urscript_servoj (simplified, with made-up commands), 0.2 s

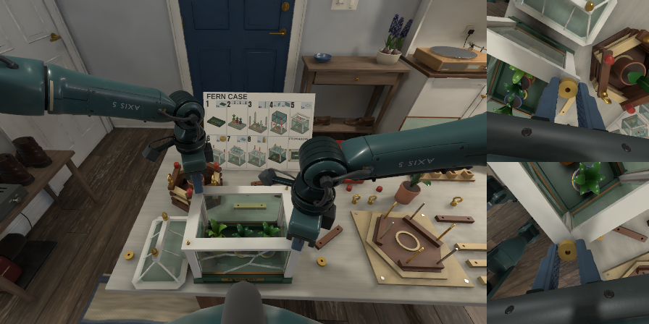R joints 97 37 -110 122 -93 74 -164, 353 -114 208, -1 0 -100, 93 -36 -1, 22. L joints 106 22 -124 86 -71 65 162, 502 117 210, -2 1 -100, 96 28 -1, 23. Torso joints 500. Base. Head 0 42. Camera 113 0 635, 74 0 -67, 0 -100 0
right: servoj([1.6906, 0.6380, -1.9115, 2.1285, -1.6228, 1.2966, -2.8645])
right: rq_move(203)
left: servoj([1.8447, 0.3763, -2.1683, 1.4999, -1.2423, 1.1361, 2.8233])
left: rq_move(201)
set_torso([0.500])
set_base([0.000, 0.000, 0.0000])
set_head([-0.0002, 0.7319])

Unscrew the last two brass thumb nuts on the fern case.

right: servoj([1.6906, 0.6366, -1.9115, 2.1327, -1.6250, 1.2960, -2.8956])
right: rq_move(222)
left: servoj([1.8481, 0.3748, -2.1705, 1.4977, -1.2365, 1.1357, 2.8666])
left: rq_move(219)
set_base([0.000, 0.000, -0.0001])
set_head([0.0013, 0.7318])
